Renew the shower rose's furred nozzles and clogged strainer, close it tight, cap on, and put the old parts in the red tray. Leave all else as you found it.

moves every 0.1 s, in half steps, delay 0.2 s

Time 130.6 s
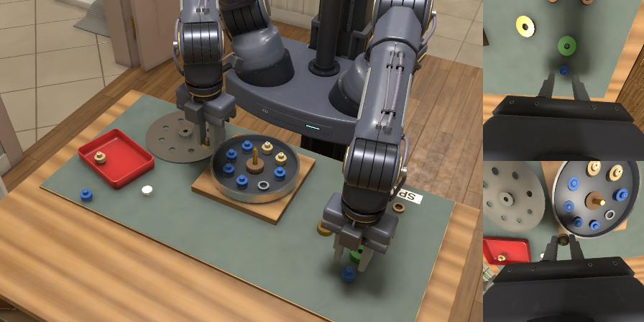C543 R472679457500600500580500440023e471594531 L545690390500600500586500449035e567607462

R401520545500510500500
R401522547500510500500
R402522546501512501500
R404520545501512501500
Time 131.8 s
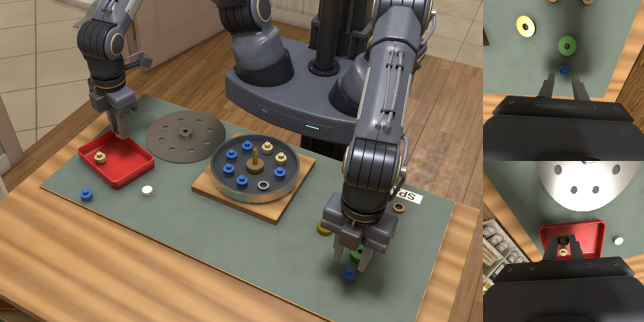C543 R430688476500600500570500428023e458596542 L545690390500600500586500449035e567607462

hold
hold
hold
R504500501
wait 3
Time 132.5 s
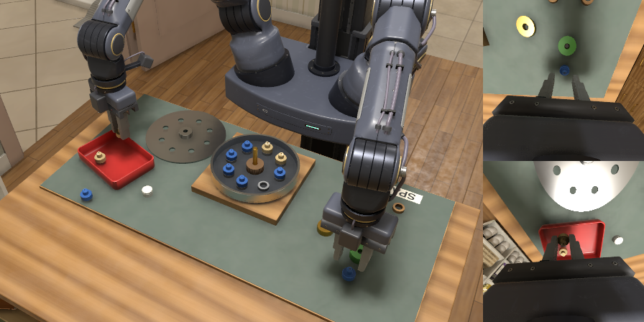C543 R430689476500600500569500428023e458596541 L545690390500600500586500449035e567607462

R500518503
R499536501
R499540501
R501530501
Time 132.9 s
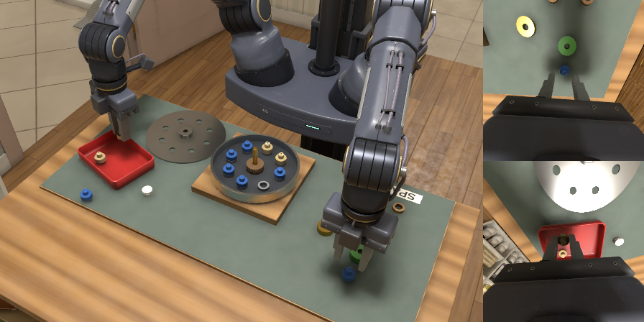C543 R430694476500600500569500428023e457597540 L545690390500600500586500449035e567607462

R503526503
R501522501500500500513
hold
hold
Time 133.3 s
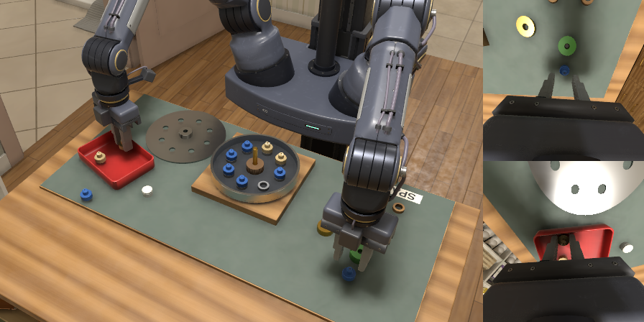C543 R430699476500600500569500428023e456599538 L545690390500600500586500449035e567607462

R501500501
hold
hold
R501494501
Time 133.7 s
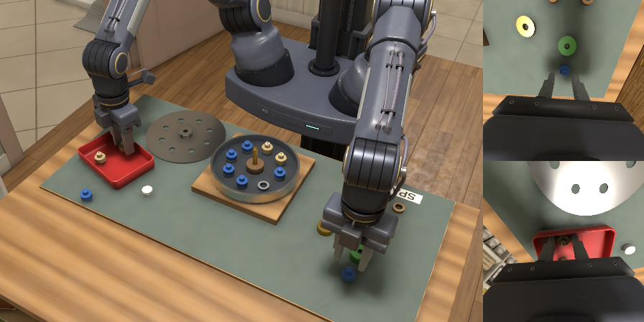C543 R430699476500600500569500428036e456599538 L545690390500600500586500449035e567607462

R501478501
R499460499
R494456486500498500500
R489464469500496500500
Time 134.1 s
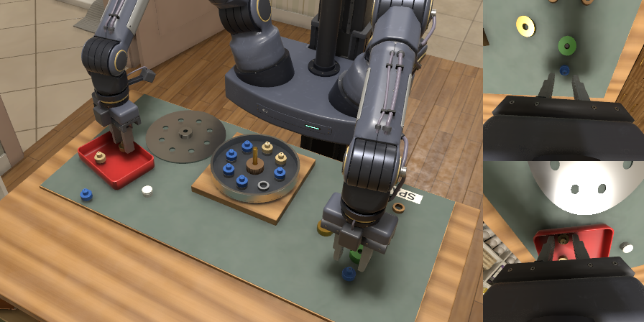C543 R430694475500600500569500428036e456598539 L545690390500600500586500449035e567607462

R481476446500488500500
R475486429500482500500
R469494415500478500500
R467498406500478500500
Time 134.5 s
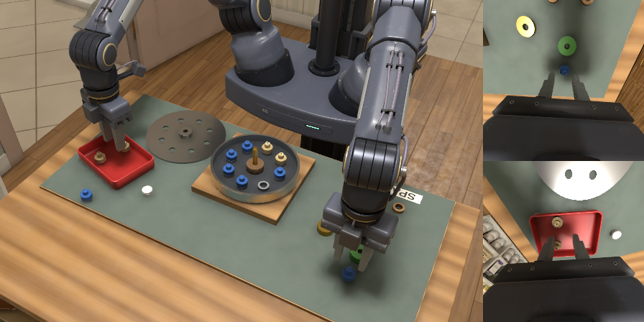C543 R426689465500600500574500433036e455602532 L545690390500600500586500449035e567607462

R467500409499480501500
R468500414499482501500
R474498433499484501500
R483498455499490501500
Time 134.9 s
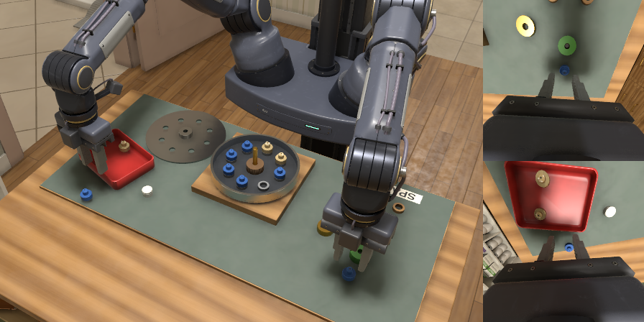C543 R419689446500600500584500445036e453619516 L545690390500600500586500449035e567607462

R492496477499494501500
hold
hold
hold
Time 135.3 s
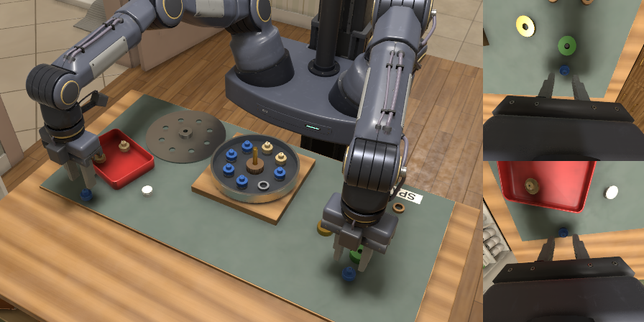C543 R417690439500600500586500450036e453629509 L545690390500600500586500449035e567607462

hold
R500514500
R500528500
R500538503
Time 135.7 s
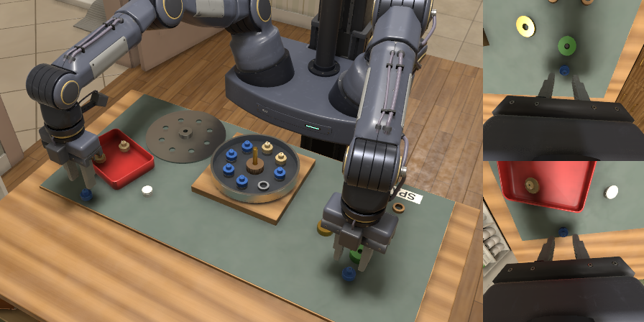C543 R416690439500600500586500450036e453629509 L545690390500600500586500449035e567607462

R500536503
R501532504
R501524501500500500465
R500512503500498500500
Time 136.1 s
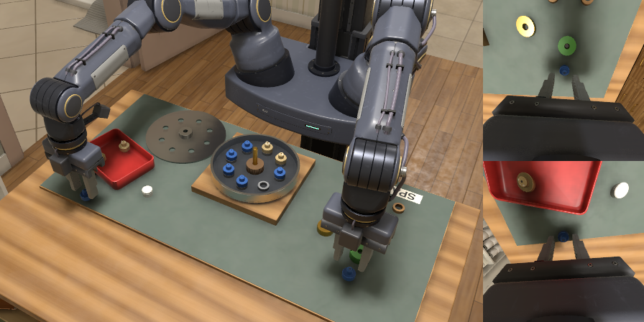C543 R416699439500600500586500450036e452630509 L545690390500600500586500449035e567607462

R500504503500496500500
hold
hold
hold
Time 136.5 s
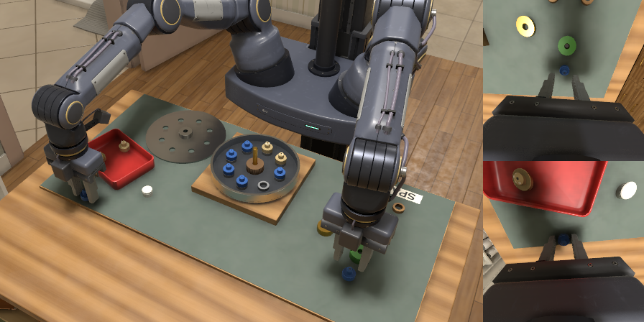C543 R416700439500600500587500451023e452631509 L545690390500600500586500449035e567607462

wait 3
R503476503
R508454503
R534442503
R564446505
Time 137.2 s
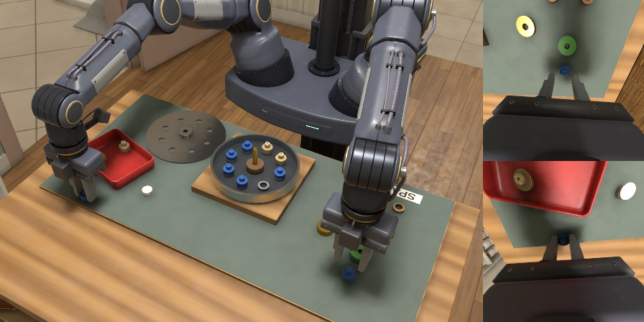C543 R416697439500600500587500451022e453630509 L545690390500600500586500449035e567607462

R589458505
R603474505
R612482505
R610486504
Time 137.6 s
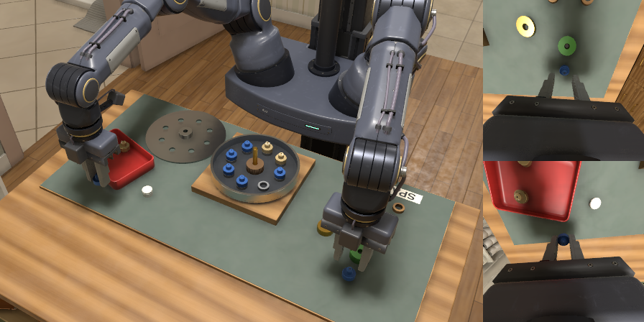C543 R434687439500600500587500451022e459616513 L545690390500600500586500449035e567607462

R610486504e534466512
R609486505
R610486504
R613484504
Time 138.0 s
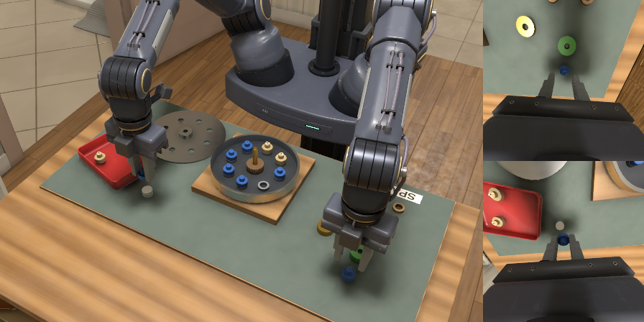C543 R456684440500600500587500451022e467608516 L545690390500600500586500449035e567607462

R613484504
R609486505
R612486505
R612486505
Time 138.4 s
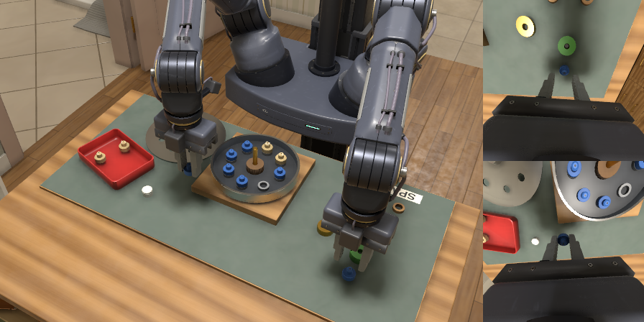C543 R477682440500600500587500451022e477603516 L545690390500600500586500449035e567607462

R603490505
R595496505
R574504503
R549512502
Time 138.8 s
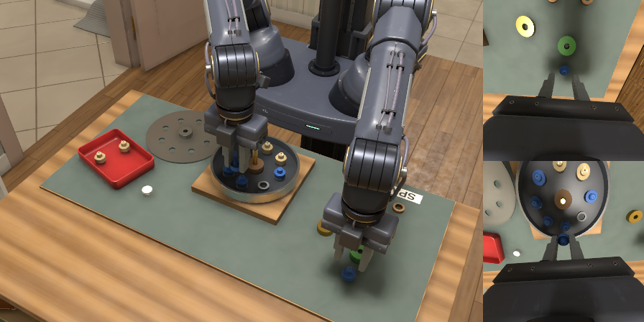C543 R500680440500600500587500451022e487601515 L545690390500600500586500449035e567607462

R523510503499500499500
hold
hold
hold
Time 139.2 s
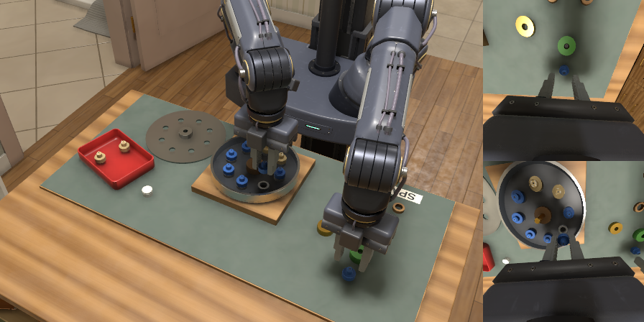C543 R509682440500600500587500451022e490602514 L545690390500600500586500449035e567607462

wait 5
R497498503
hold
hold
hold
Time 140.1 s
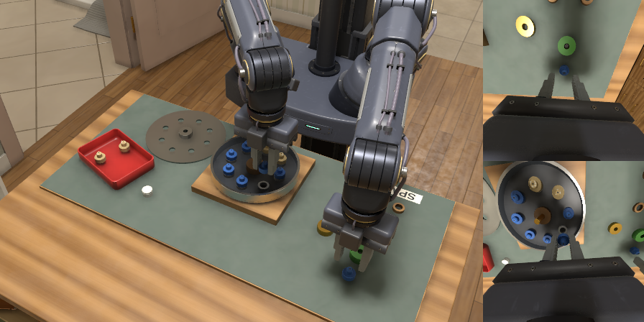C543 R508681440500600500587500451022e489601514 L545690390500600500586500449035e567607462

R499514504
R499528504
R497534503
R497530503
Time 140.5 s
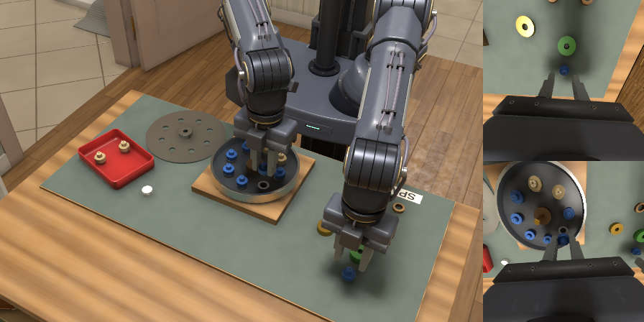C543 R508684440500600500587500451022e489602513 L545690390500600500586500449035e567607462

R499526504
R500518503
R500512503
R499510501
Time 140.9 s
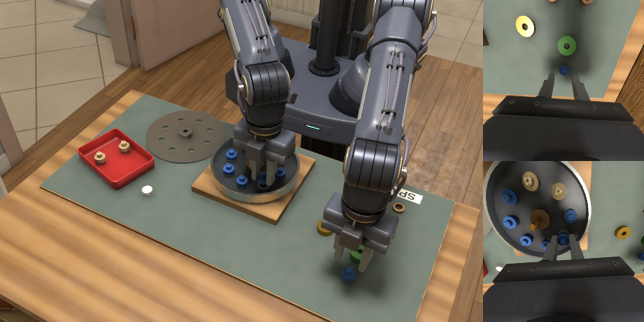C543 R508690441500600500587500451022e489603512 L545690390500600500586500449035e567607462

R499508501
hold
hold
hold
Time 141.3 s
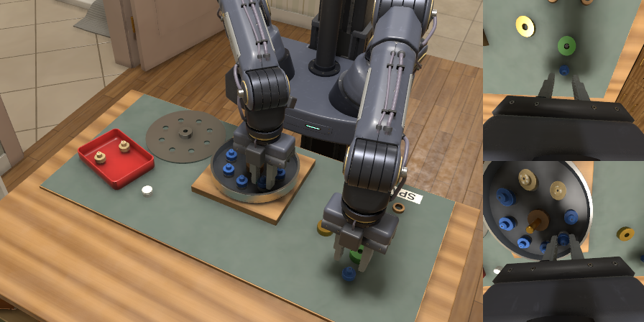C543 R508692440500600500587500451022e489604511 L545690390500600500586500449035e567607462

R500500503 L501512501
R500504503500500500513 L503528503
L503536503
L500534503499500501500
L500530503
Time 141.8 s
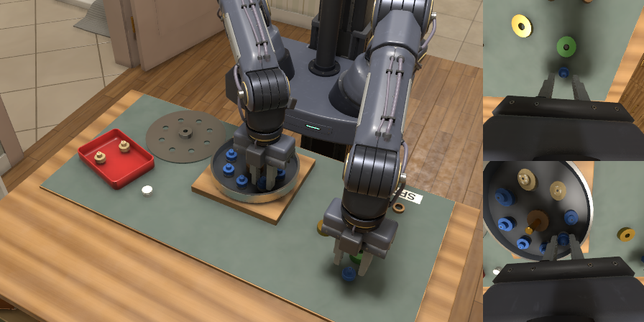C543 R508693440500600500587500451028e489604511 L546695390500600500586500449035e566609461

L500524503500500500465
L500512503500498500500
L500502503500496500500
hold
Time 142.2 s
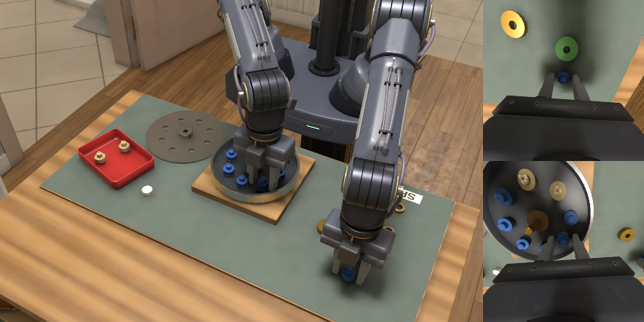C543 R508693440500600500587500451035e489604511 L546700390500600500586500449035e566610460

R499494504 L500498503500498500500
R499480504
R501460504
R504440510
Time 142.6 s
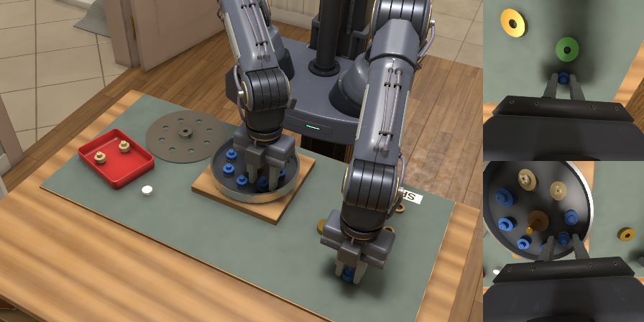C543 R508690441500600500587500451035e489604512 L546700390500600500587501451022e566610460

R508428520
R521440541
R534462562500502500500
R539490574
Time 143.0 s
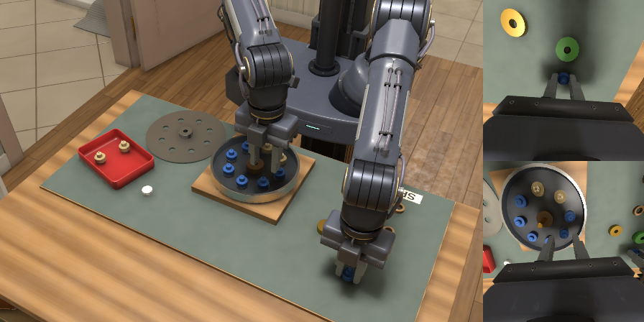C543 R511678446500600500587500451035e490598518 L546700390500600500587501451022e566610460

R536510568500504500500
R524526547
R511528526
R503520511
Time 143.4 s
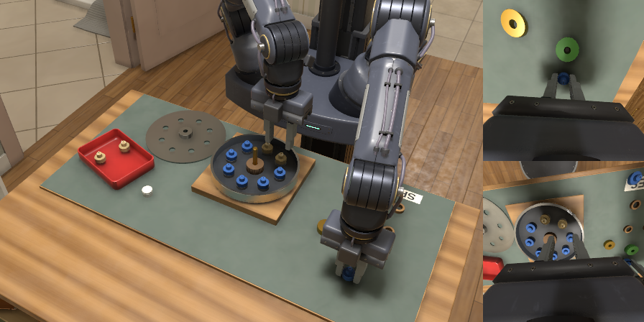C543 R518680457500600500586500449035e491592526 L546700390500600500587501451022e566610460

R501506504
hold
hold
hold
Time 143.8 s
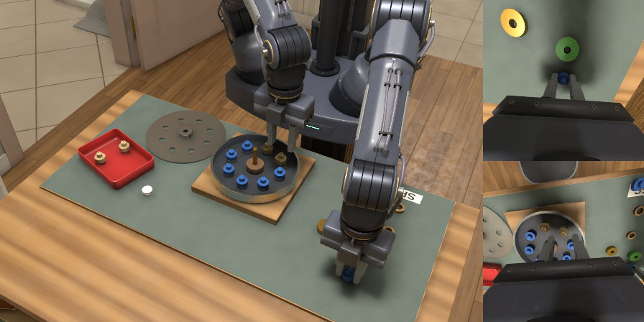C543 R518682458500600500586500449035e491592526 L546700390500600500587501451022e566610460

hold
hold
L499496504
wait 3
R500514503
R499528504
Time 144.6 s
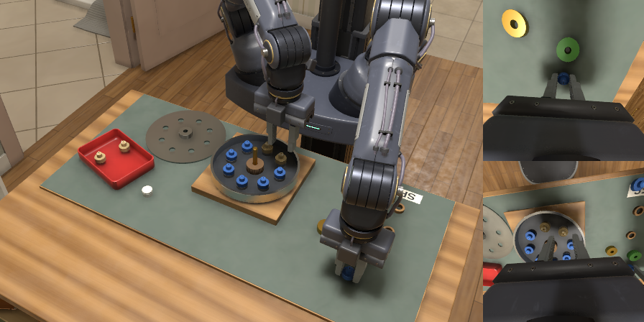C543 R518682458500600500586500449035e491592526 L546700391500600500587501451022e566610460

R499536504
R500536503
R500532503
R499524501500500500465
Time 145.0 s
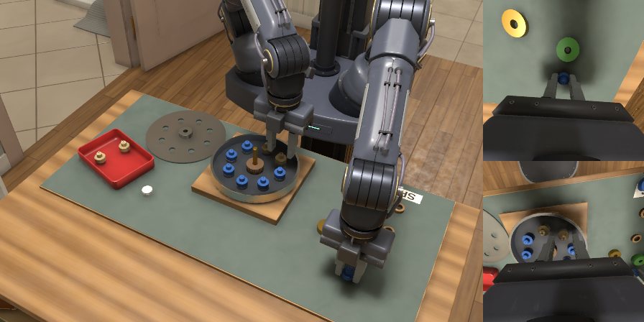C543 R518689459500600500586500449035e491594523 L546700391500600500587501451022e566610460

R499512501500496500500
R500504503500494500500
hold
hold
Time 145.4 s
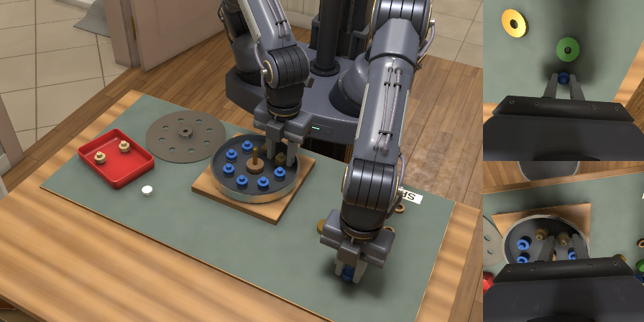C543 R518693459500600500587500451024e492595522 L546700391500600500587501451022e566610460

hold
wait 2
R500476503 L500478503
R497450503 L497456506
R490422504 L490440524
